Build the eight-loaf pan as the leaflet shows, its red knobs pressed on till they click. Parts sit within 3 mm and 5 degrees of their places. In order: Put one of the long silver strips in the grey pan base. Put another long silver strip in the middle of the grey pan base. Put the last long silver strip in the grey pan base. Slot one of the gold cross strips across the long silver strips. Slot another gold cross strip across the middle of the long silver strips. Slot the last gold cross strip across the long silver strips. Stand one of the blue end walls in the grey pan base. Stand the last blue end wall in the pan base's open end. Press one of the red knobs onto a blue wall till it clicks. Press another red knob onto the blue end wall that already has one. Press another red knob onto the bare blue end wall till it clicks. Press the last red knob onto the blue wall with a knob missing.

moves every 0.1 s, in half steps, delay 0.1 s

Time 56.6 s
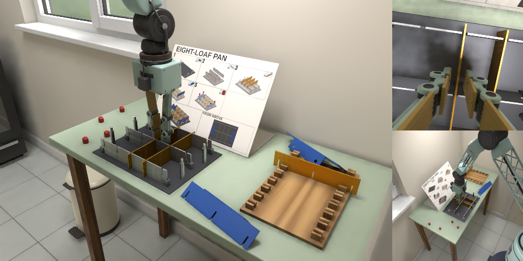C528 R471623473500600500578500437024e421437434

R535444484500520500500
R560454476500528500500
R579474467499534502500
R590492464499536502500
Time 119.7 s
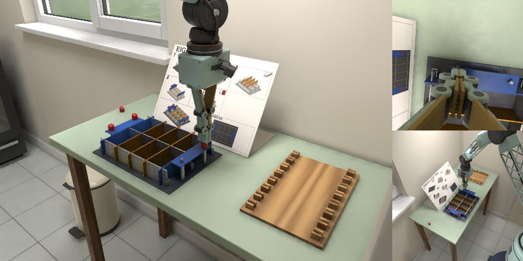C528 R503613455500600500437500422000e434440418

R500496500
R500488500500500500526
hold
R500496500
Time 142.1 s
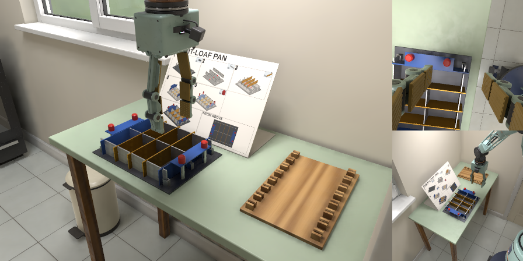C528 R483586429500600500437501422089e409415397

hold
hold
hold
hold
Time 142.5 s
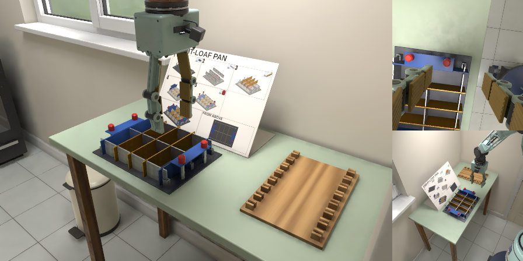C528 R483586429500600500437500422089e409415397

hold
hold
hold
hold
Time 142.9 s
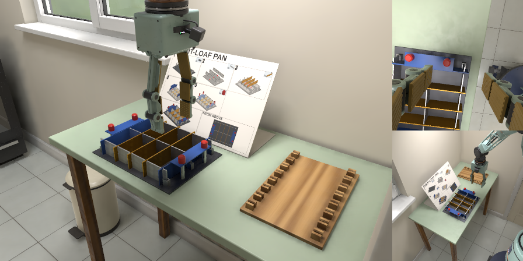C528 R483586429500600500437500422089e409415397

done
